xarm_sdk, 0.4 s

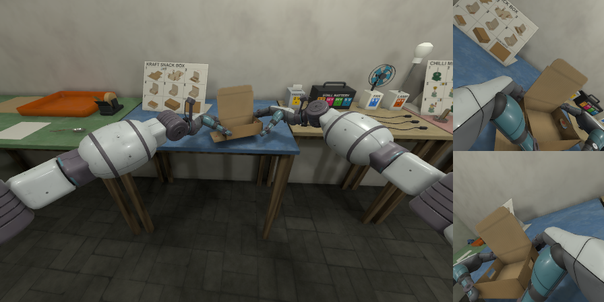R 982 -169 862, -13 87 -47, 99 15 0, 119, tips 21 -21 148, 29 134 151, 6 135 152. L 959 -22 867, 15 -90 -40, -96 -24 17, 111, tips 17 14 151, 30 -119 156, 6 -118 155. Base. Head -2 36. Camera 267 -4 1238, 81 -3 -59, -4 -100 0
right.set_servo_cartesian([982.1, -168.8, 862.3, 179.7, -62.0, 99.1])
right.set_gripper_position(850)
right.move_thumb(21.5, -20.6, 147.8)
right.move_index(29.5, 134.4, 150.9)
right.move_middle(6.2, 135.0, 151.8)
left.set_servo_cartesian([959.0, -22.3, 867.1, 157.3, -64.2, -55.5])
left.set_gripper_position(795)
left.move_thumb(16.7, 13.5, 151.3)
left.move_index(30.1, -118.6, 156.1)
left.move_middle(6.4, -117.8, 154.8)
base.move(0.0, 0.0, 0.0)
head.move(-2.4, 36.0)

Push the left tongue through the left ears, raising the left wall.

right.set_servo_cartesian([980.0, -156.1, 858.6, 179.2, -61.2, 100.5])
right.move_thumb(21.5, -18.5, 148.7)
right.move_index(30.2, 134.4, 150.5)
left.set_servo_cartesian([960.4, -21.1, 864.2, 157.6, -63.8, -56.1])
left.set_gripper_position(694)
left.move_thumb(17.4, -13.0, 157.0)
left.move_index(29.6, -106.7, 157.9)
left.move_middle(6.4, -103.8, 154.9)
